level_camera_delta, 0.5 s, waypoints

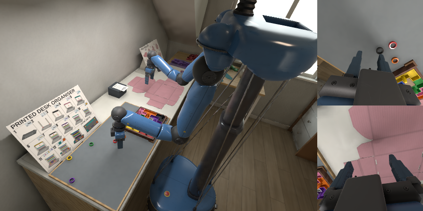R 9 729 1283, 0 100 0, 40 0 92, 94. L -126 783 629, 0 100 1, -24 -1 97, 42. Base. Camera 869, 8 61 79, 99 -12 0

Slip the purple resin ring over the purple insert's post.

R500500500 L357501357499539500500 B500500500
